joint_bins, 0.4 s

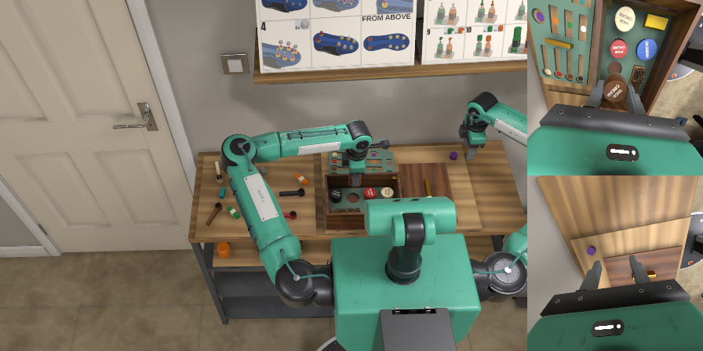R joints 102 51 -104 92 -83 85 -50, 633 -332 156, 0 0 -100, -100 2 0, 53. L joints 104 25 -104 104 101 -80 -15, 541 53 159, -1 0 -100, -100 2 1, 41. Torso joints 588. Base. Camera -534 214 1637, 59 8 -80, 1 -100 -9

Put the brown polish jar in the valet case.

128 128 128 128 128 128 128 123 124 128 126 129 123 131 129 70 128 128 128 128
